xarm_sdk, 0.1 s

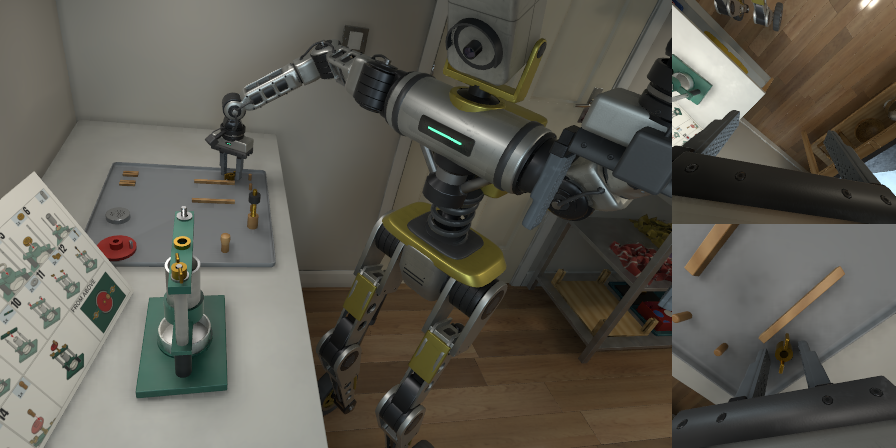R 140 -627 25, 0 0 -100, 48 -88 0, 38. L 415 342 535, 0 0 -100, 0 100 0, 110. Base. Camera 813 385 739, -62 -53 -57, -72 67 17
right.set_servo_cartesian([140.1, -627.1, 25.2, 180.0, -0.3, 28.7])
right.set_gripper_position(293)
left.set_servo_cartesian([415.0, 342.1, 534.9, -180.0, 0.0, -179.9])
left.set_gripper_position(850)
base.move(0.0, 0.0, 0.0)

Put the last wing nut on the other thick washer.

right.set_servo_cartesian([139.8, -627.0, 25.3, 180.0, -0.2, 28.7])
right.set_gripper_position(239)
base.move(0.2, 0.0, 0.0)
